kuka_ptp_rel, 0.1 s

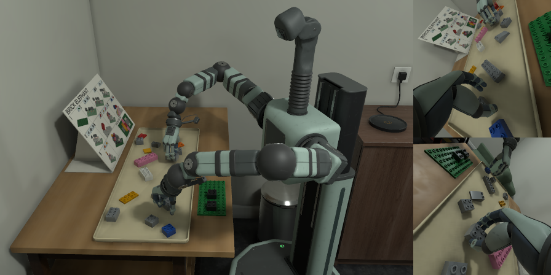R joints 143 73 37 118 45 -19 -96, 429 -272 816, -1 1 -100, 56 83 0, 26, tips 13 19 104, 20 58 105, 5 58 105, -8 34 53. L joints 122 30 52 97 26 -22 -77, 526 66 835, -1 0 -100, -40 92 0, 42, tips 13 -12 105, 20 -67 106, 5 -67 106, -8 -34 55. Torso joints 572. Base. Camera 674 980 1586, -26 -84 -48, -96 29 0

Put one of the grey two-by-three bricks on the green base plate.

R: PTP_REL {A1 -1.56, A2 -3.81, A3 2.57, A4 1.72, A5 -0.69, A6 4.71, A7 9.35}
R: GRIP(11.8)
R: SET_ring({ring_x 0.0, ring_y 0.0, ring_z -1.1})
L: PTP_REL {A1 -0.97, A2 -1.18, A3 0.61, A4 -2.53, A5 1.21, A6 1.28, A7 2.21}
L: GRIP(41.7)
